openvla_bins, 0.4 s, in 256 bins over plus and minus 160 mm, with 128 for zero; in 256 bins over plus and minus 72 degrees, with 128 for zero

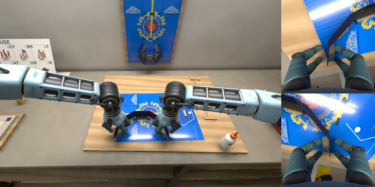R 109 156 575, 0 69 73, 96 -19 18, 31, tips 19 -24 131, 19 24 131, -19 24 131, -19 -24 131. L -103 156 581, 0 68 73, 96 21 -20, 31, tips 19 24 131, 19 -23 131, -19 -23 131, -19 24 131. Base. Head 0 47. Camera 579, 0 -68 -73

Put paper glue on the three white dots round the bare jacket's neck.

128 109 107 128 128 128 72 128 128 128 128 128 128 128 128 128 128 128 128 128 108 107 128 128 128 72 128 128 128 128 128 128 128 128 128 128 128 128 128 128 128 128 128
